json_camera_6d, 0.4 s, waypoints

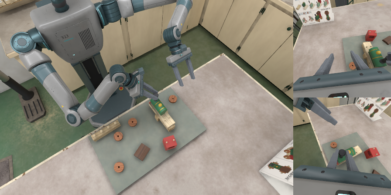R 47 -13 918, 68 35 65, -1 88 -47, 28. L 224 -95 930, 39 83 40, -83 50 -23, 71. Base. Camera 1008, -3 -46 -88
{"right": {"position": [0.047, -0.013, 0.918], "rotation": [0.735, -0.315, -0.600, -0.008, 0.881, -0.472], "gripper": 0.028}, "left": {"position": [0.224, -0.095, 0.930], "rotation": [0.394, 0.241, -0.887, -0.834, 0.500, -0.234], "gripper": 0.071}, "base": [0.000, 0.000, 0.000]}

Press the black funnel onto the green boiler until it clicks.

{"right": {"position": [0.047, -0.007, 0.928], "rotation": [0.735, -0.314, -0.601, -0.009, 0.882, -0.472], "gripper": 0.019}, "left": {"position": [0.224, -0.095, 0.930], "rotation": [0.394, 0.242, -0.887, -0.833, 0.501, -0.234], "gripper": 0.071}, "base": [0.000, 0.000, 0.000]}
